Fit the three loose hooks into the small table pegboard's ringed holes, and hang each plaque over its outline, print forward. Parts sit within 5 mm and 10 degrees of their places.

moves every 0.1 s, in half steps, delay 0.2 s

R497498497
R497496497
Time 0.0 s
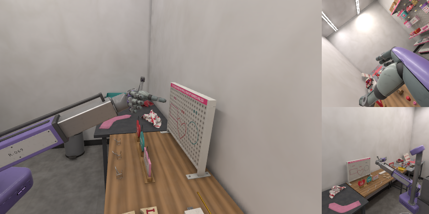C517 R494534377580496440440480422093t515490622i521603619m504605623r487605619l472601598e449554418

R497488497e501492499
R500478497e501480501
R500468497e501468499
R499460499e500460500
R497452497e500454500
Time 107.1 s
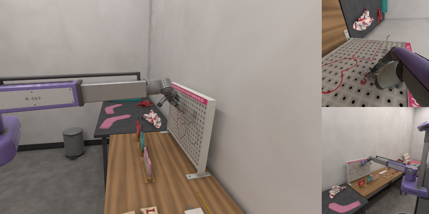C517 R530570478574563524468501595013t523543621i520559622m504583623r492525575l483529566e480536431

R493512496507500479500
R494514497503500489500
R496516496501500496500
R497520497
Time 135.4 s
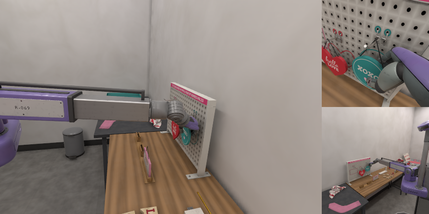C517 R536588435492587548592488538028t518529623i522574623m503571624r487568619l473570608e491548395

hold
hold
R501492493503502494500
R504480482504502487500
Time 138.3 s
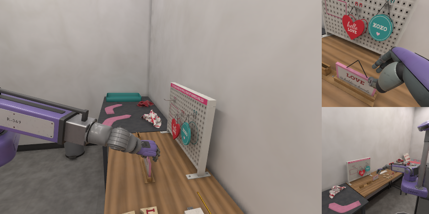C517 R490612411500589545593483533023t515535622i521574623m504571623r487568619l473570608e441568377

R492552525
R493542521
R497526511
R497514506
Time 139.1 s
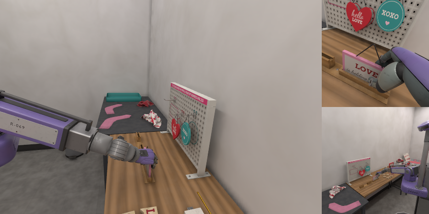C517 R488625417501589545593483533023t515535622i521574623m504571623r487568619l473570608e439578382

Rt502515496i501496500m500496501
Ri502496500
Ri501496500m500496501
Rt501505498i500496500m500494500
Rt501505497i500496500m500493499
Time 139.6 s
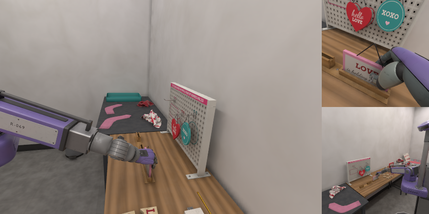C517 R488625417501589545593483533007t517547619i522571623m504567624r487568619l473570608e439578382

Rt501506497i500496500m500493498
Ri500496500m500492498
Rt501509496i500495500
Rt501510495i500493499
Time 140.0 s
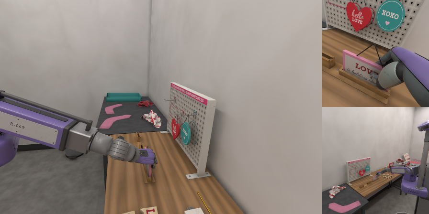C517 R488625417500589545593483533005t517546619i522569624m504564624r487568619l473570608e439578382

Rt501512494
hold
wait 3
R501500501
hold
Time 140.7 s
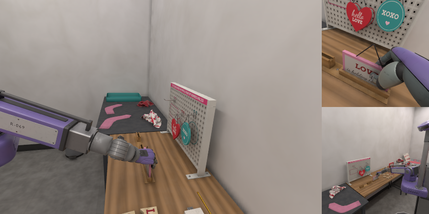C517 R488625417500589545593483533004t517546620i523567623m503563625r487568619l473570608e439578382

hold
hold
R500492500
R500482500
R499468499
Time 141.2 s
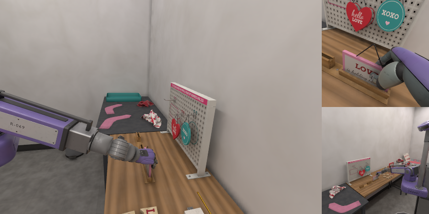C517 R488625417500589545593483533004t517546620i523567623m503563625r487568619l473570608e440578382

R499456499
R500444500
R501438504
R501434530500498503500
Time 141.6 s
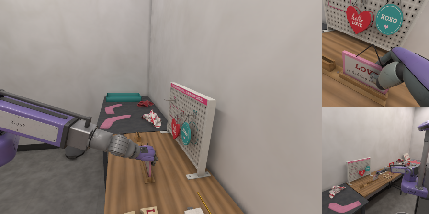C517 R488618417500589545593483533004t517546620i523567623m503563625r487568619l473570608e439571382

R504436558499498504500
R507444583499498504500
R507456595499498504500
R506462599
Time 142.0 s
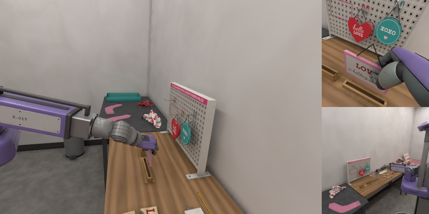C517 R489606425498590544593486534004t517546620i523567623m503563625r487568619l473570608e441561390

R504464600503498503500
R504466600503498503500
R506466599
R506464602501498501500
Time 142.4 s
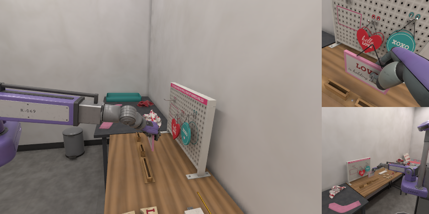C517 R490598445495590543593488535004t517546620i523567623m503563625r487568619l473570608e444555407

R506464602501498501500
R506466599503498503500
R506464599503498503500
R507464598501498501500
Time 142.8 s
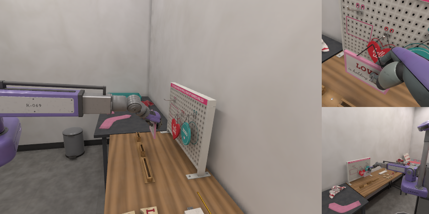C517 R492592466493590543593490536004t517546620i523567623m503563625r487568619l473570608e448549424

R507466598501498501500
R509464599500498503500
R511466596
R514470582500500503500
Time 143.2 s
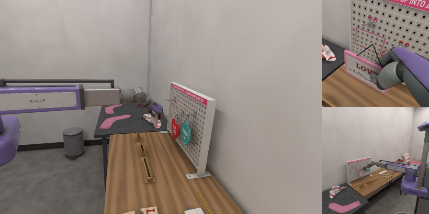C517 R494585486491590544592491537004t517546620i523567623m503563625r487568619l473570608e452543442

R517476562
R518484538499500501500
R517490517
R510494504
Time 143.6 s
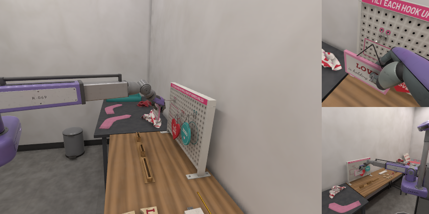C517 R497580502489590543592493538004t517546620i523567623m503563625r487568619l473570608e457539455

hold
R499496499
hold
hold
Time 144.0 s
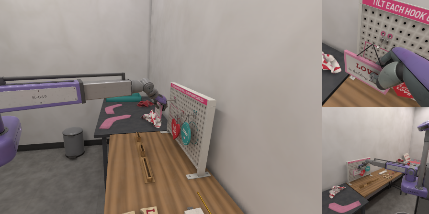C517 R499579504489590542592494538004t517546620i523567623m503563625r487568619l473570608e459538456

hold
R499496496
hold
R499496496
R499496496
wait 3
R518496501501494507500
R540494506503488514500
R555498510
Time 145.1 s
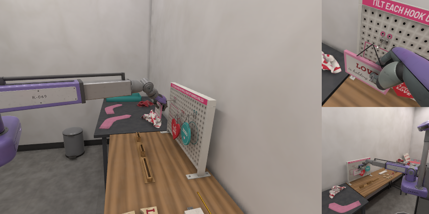C517 R499579504489590542592494538004t517546620i523567623m503563625r487568619l473570608e459538456

R552502510501496504500
R545510511
R541516510
R533520507
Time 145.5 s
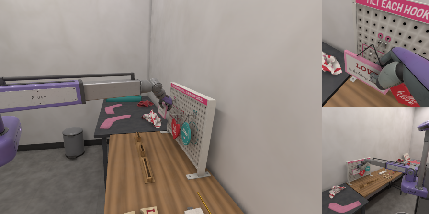C517 R509579506480589542590500543004t517546620i523567623m503563625r487568619l473570608e474538458

R524520504
R511516500
R503510497
R497502497
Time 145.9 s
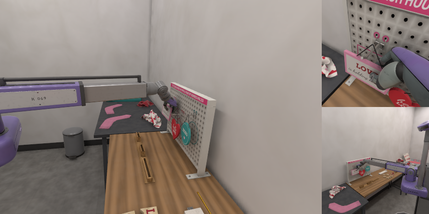C517 R516584508480589542590500543004t517546620i523567623m503563625r487568619l473570608e480542459

hold
hold
hold
Rt498485503i500504500m500504500
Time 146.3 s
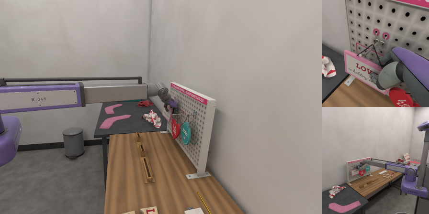C517 R516585508481589542590499543004t517546620i523567623m503563625r487568619l473570608e479542459

Rt499485503
Rt500484503
Rt499491501i499505500m500504499
Rt499500500i499503500m500504499
Rt499504499
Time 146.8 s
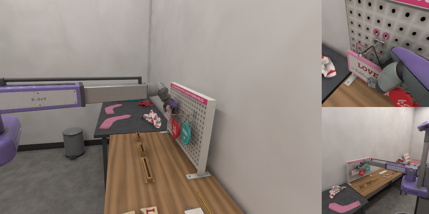C517 R516585508481589542590499543024t516530623i523571623m503567624r487568619l473570608e479542459

Rt500505500
Rm501504500
R501498499t500502500m501505500
Rm502506501
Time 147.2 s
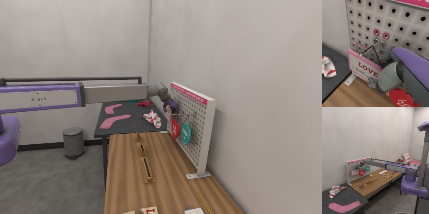C517 R516585508481589542590499543022t515534622i522573623m503569623r487568619l473570608e479542459

Rm501507501
Rm501508501
Rm499507501
Rm499506500
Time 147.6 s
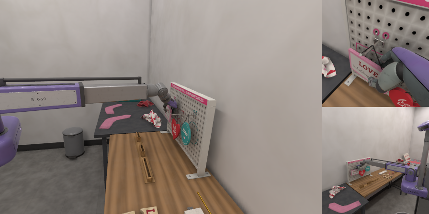C517 R515585508481588542591499542022t515535622i522573623m505571624r487568619l473570608e479543459

hold
hold
Rm500505501
Rm500505501
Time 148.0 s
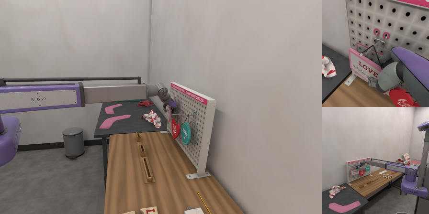C517 R515585508481589542591499543022t515535622i522573623m504571624r487568619l473570608e479543459

hold
Rm500504500
R503496497t500493500i499494500m500495499
R506490492501500493500t500489500i499498500m500498498r500504500l500502500
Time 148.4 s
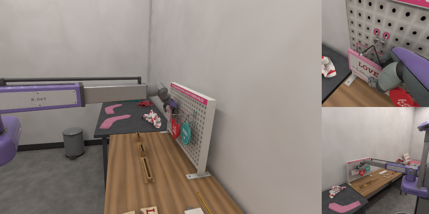C517 R515585508481589542591499543023t515535622i522573623m504572624r487568619l473570608e479543459

R508476480504500487500t500487500i499502499m500503498r500507500l500506500
R514452460506498483500t500487500i500508500m500511499r500510500l500509499
R514430443504500482500t500488500i500510500m500515500r501509500l500509499
R501426436501504479500t500488500i500511500m500520500r501512500l500511498
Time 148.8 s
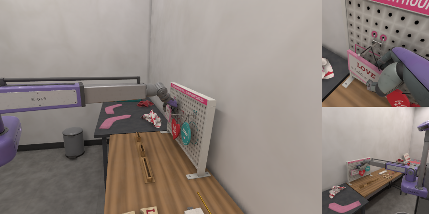C517 R517581504487589544590492543034t515522622i521574623m504568622r487573619l473575607e477541455

R477434438500506475500t500489500i500510500m500524500r500517499l500510498
R449442438497508472500m500519499r500510500l500508498
R428448439496508470500m500504501r500504500
R422448439497508472500m500496501
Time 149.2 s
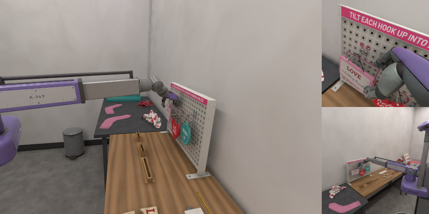C517 R514568492504590544589476539066t515509622i521586623m504593622r488589619l472587605e466533445

R425452442497506472500m500493501
R435458449499506476500
R450468462499504482500
R466478472499502487500
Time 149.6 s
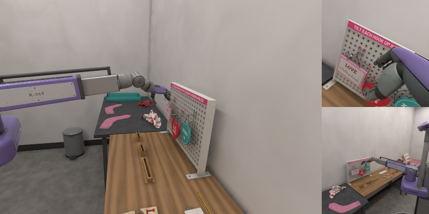C517 R499558481524588541584460536066t515507622i521587623m504588623r488589619l472589604e443529436

R480486483499502493500
R490492490
hold
hold
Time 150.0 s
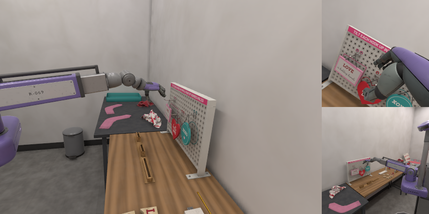C517 R495555477530586540582455535065t515507622i521587623m504588623r488589619l472589604e437529433

hold
hold
hold
hold
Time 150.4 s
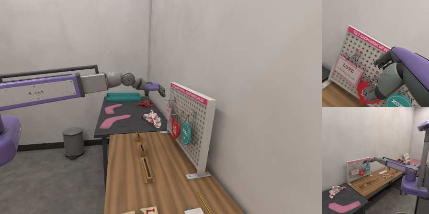C517 R495555477530587540582455535065t515507622i521587623m504588623r488589619l472589604e436528432

hold
hold
hold
hold
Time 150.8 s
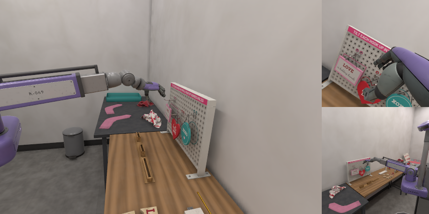C517 R495555477530587540582455535065t515507622i521587623m504588623r488589619l472589604e436528432

done
